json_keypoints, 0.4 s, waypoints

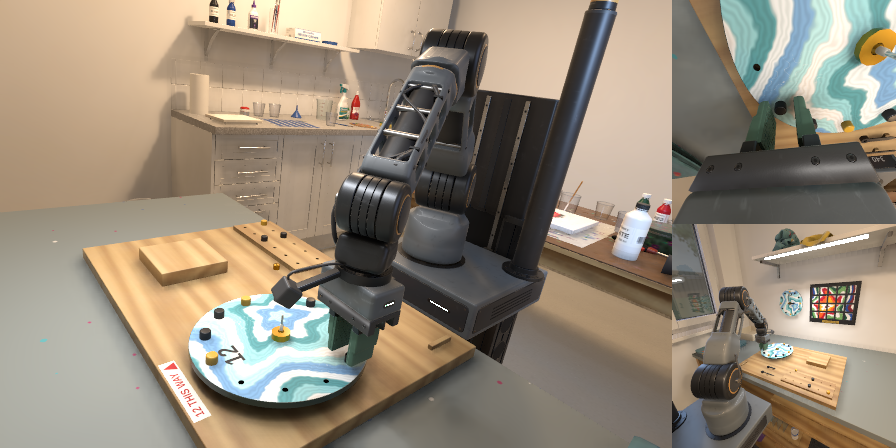R 511 204 66, 0 -1 -100, -1 -100 1, 26. Base. Camera 858 516 393, -65 -69 -33, -75 65 12
{"arm": {"points": [510.4, 204.7, 186.5, 510.7, 226.9, 66.3, 510.4, 181.2, 66.6]}, "base": [0.0, 0.0, 0.000]}

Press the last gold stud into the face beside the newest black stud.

{"arm": {"points": [460.6, 65.2, 206.7, 461.1, 87.5, 86.6, 460.8, 41.8, 86.8]}}
